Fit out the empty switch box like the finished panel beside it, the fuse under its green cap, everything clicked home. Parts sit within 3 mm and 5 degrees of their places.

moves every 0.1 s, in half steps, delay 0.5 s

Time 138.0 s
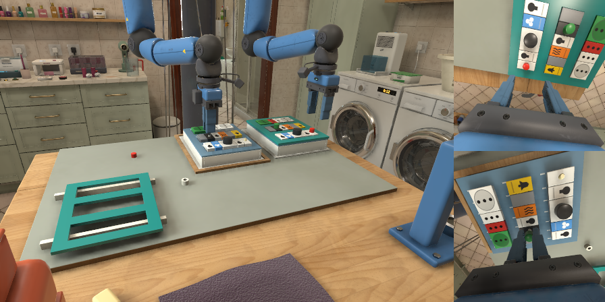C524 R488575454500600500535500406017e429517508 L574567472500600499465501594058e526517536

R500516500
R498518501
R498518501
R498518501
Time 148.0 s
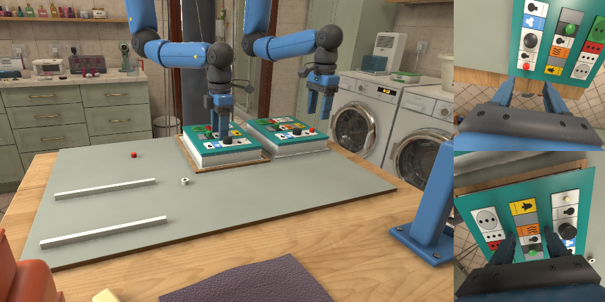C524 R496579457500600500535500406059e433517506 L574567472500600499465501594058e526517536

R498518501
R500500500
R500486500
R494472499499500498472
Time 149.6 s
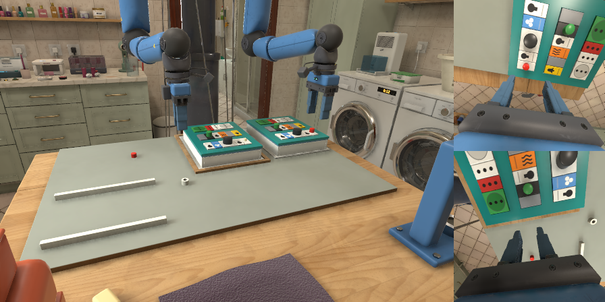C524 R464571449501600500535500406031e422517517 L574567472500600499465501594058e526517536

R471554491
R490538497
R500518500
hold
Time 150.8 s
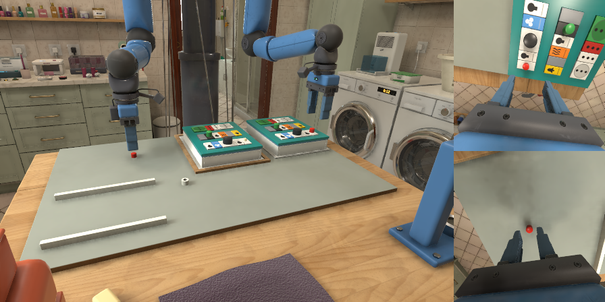C524 R433584442500600500535500406031e424517520 L574567472500600499465501594058e526517536

hold
R500500500
hold
hold
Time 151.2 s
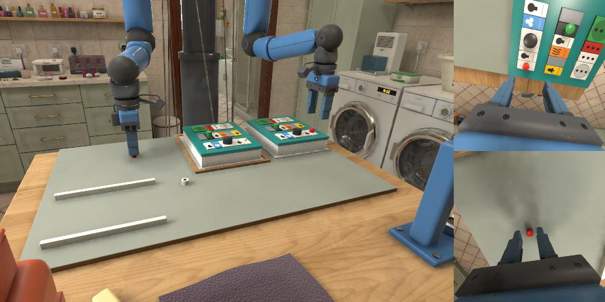C524 R433589442500600500535500406031e424517520 L574567472500600499465501594058e526517536

R500498500
R500484500
R503466500
R513440500
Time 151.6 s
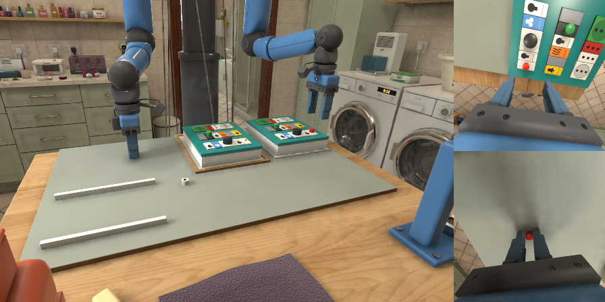C524 R433591442500600500535500406015e424517520 L574567472500600499465501594058e526517536

R530422503
R564434505
R596458506
R612480507
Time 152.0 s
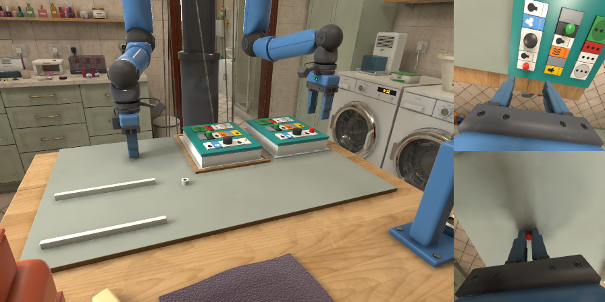C524 R433590442500600500535500406015e424517520 L574567472500600499465501594058e526517536

R616494506
R619500506
R619500506
R619500506
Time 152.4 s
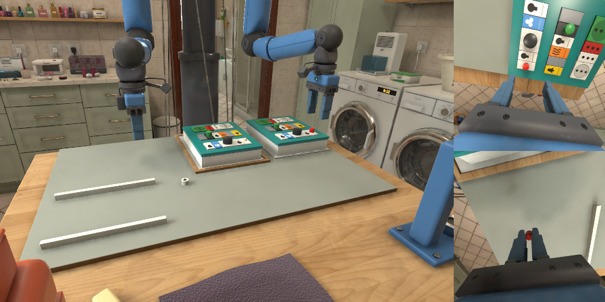C524 R441576442500600500535500406015e423517520 L574567472500600499465501594058e526517536

R619500506
R620500508
R619500506
R612502507
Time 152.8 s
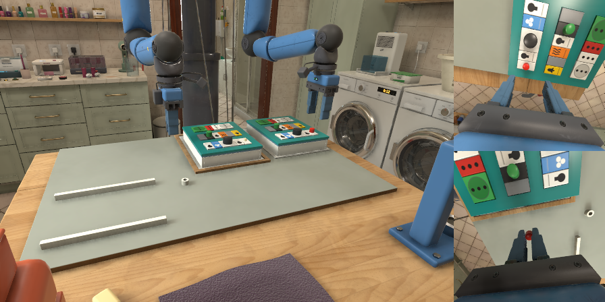C524 R466573443499600500535500406015e425517512 L574567472500600499465501594058e526517536

R601506505
R572510504
R542512503
R517508502
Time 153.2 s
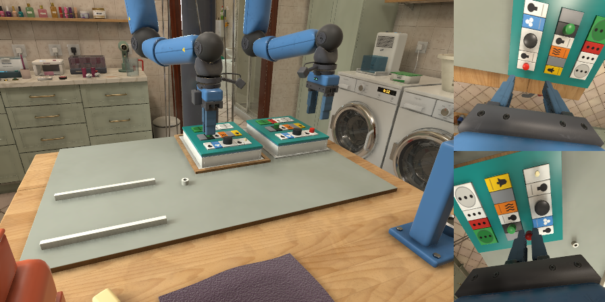C524 R492573445499600500535500406015e436516502 L574567472500600499465501594058e526517536

hold
hold
hold
R500502500
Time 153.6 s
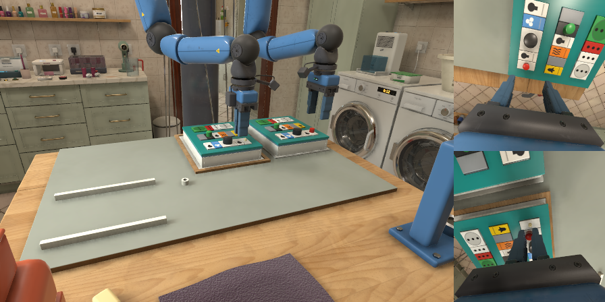C524 R513574446499600500535500406015e450512494 L574567472500600499465501594058e526517536

R500506500
R500508500
R500510500
R500514500
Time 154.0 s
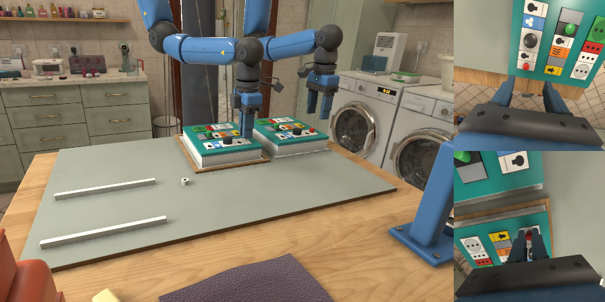C524 R515575446500600500535500406015e451512493 L574567472500600499465501594058e526517536

R500518500
R498520501
R498524501
R496526501
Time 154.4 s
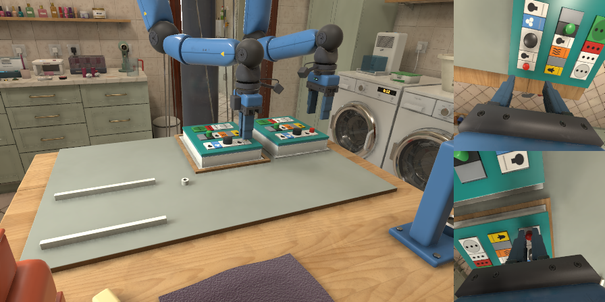C524 R515577446500600500535500406015e451511493 L574567472500600499465501594058e526517536

hold
hold
R498512501
R498502501500500500517
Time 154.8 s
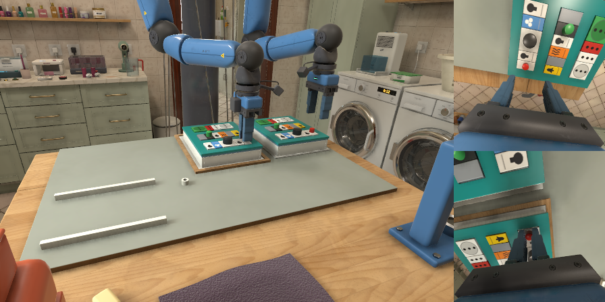C524 R515578446500600500535500406015e452511493 L574567472500600499465501594058e526517536

R498500501
hold
hold
R498496501
R498482501
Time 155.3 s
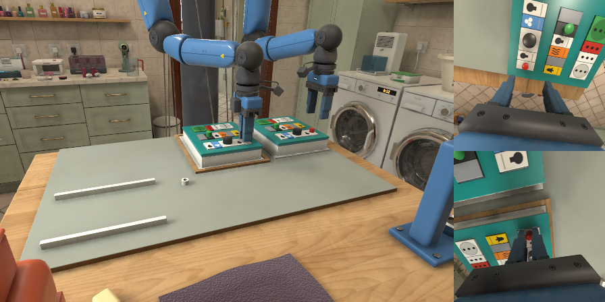C524 R515578446500600500535500406015e451511493 L574567472500600499465501594058e526517536

R492466499500500500528
R459458498
R421458501
R394472501
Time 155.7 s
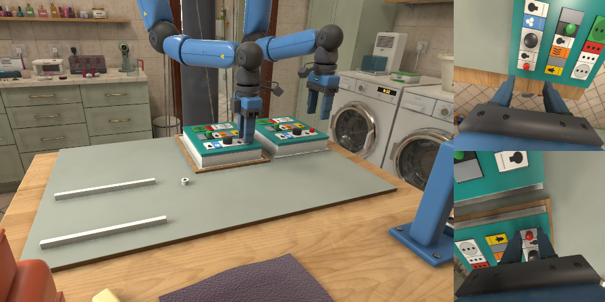C524 R515578446500600500535500406032e451512493 L574567472500600499465501594058e526517536

R378490501
R373500500501500502500
R374500501
R376500500
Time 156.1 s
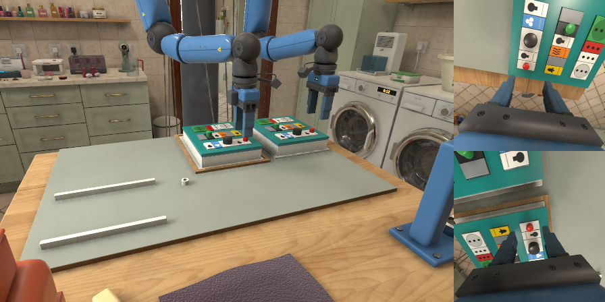C524 R511572446500600500535499406060e448513495 L574567472500600499465501594058e526517536

R376502500
R380502499
R388500501
R416500500
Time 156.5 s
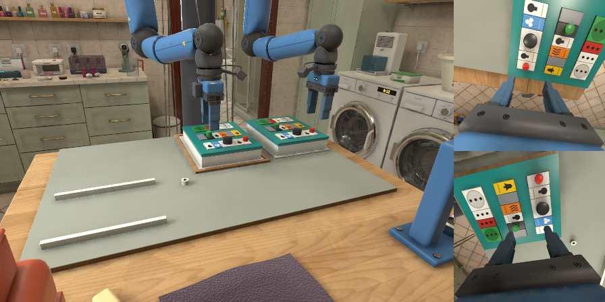C524 R486568446501600500535500406060e432517505 L574567472500600499465501594058e526517536

R448502501
R477502499
R493500498
hold
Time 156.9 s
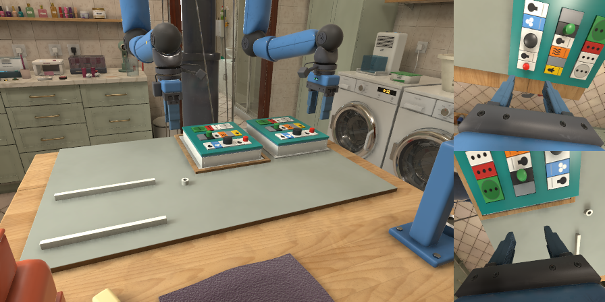C524 R459568446501600500535500406060e423517517 L574567472500600499465501594058e526517536

hold
hold
hold
hold
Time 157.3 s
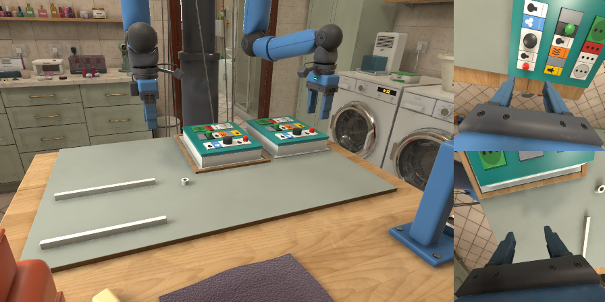C524 R446568446501600500535500406060e422517522 L574567472500600499465501594058e526517536

hold
hold
hold
hold
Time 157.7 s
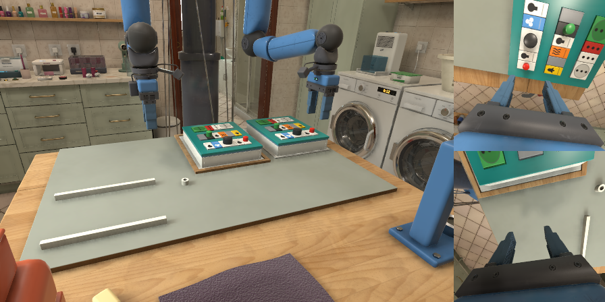C524 R446568446500600500535500406060e422517522 L574567472500600499465501594058e526517536

hold
hold
hold
hold
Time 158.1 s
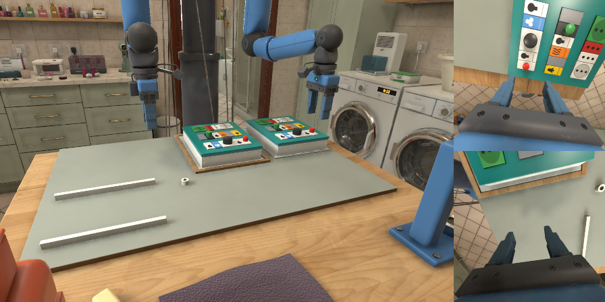C524 R446568446500600500535500406060e422517522 L574567472500600499465501594058e526517536

hold
hold
hold
hold
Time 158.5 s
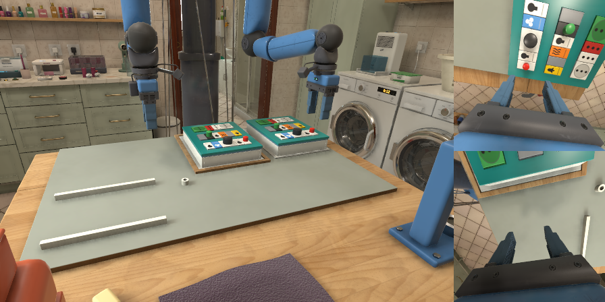C524 R446568446500600500535500406060e422517522 L574567472500600499465501594058e526517536

done
